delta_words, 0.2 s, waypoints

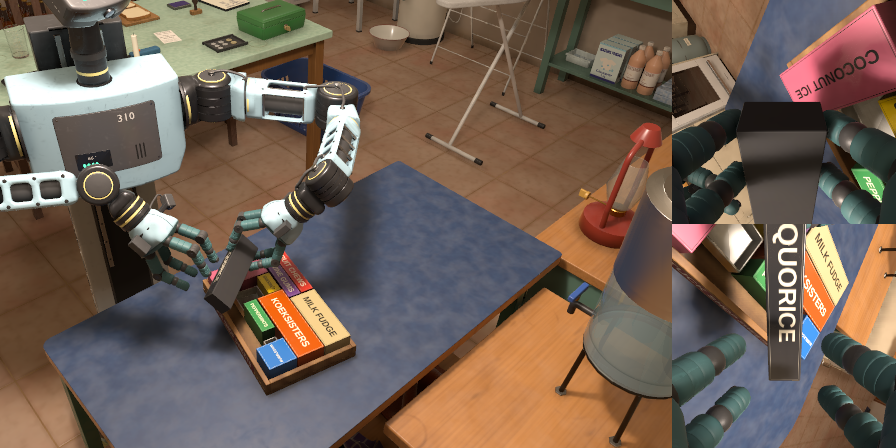R -209 746 795, 69 71 -14, 69 -71 -15, 43, tips 18 -30 131, 19 30 131, -19 30 131, -19 -30 131. L -139 784 893, -72 69 -10, 69 71 -14, 40, tips 19 27 131, 19 -29 131, -19 -29 131, -19 27 131. Base. Camera 913, 3 62 78, 100 -5 0

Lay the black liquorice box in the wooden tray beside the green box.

R right 19 down 22 near 8 tipaway 0 open 1t500500500i500500501m500500500r500500501 L right 0 tipaway 0 close 15t500488497i500519495m500520495r500480494 B500500500
